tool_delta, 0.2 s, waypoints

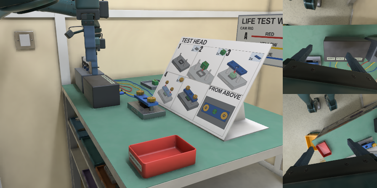R -119 69 577, 0 100 0, -19 0 98, 110. L -182 174 931, 0 100 0, -20 0 98, 110. Base. Camera 1178, 0 29 96, 100 1 0

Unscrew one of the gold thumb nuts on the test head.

R500501500500500500500 L500501501500500500500 B496529450
